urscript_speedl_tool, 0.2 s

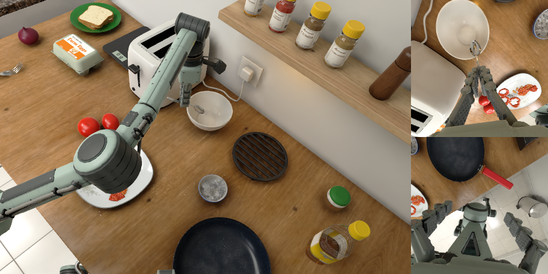R 6 518 -7, 0 100 0, 4 0 -100, 116. L 22 635 552, 0 100 3, 16 3 -99, 6. Camera 786, 11 82 56, 99 -13 0

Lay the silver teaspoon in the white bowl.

speedl(in_tool([0.000, 0.000, 0.000, 0.00, 0.00, 0.00]), a=5) # right
rq_move(0) # right
speedl(in_tool([0.161, -0.062, 0.062, 0.23, 0.10, -0.23]), a=5) # left
rq_move(255) # left
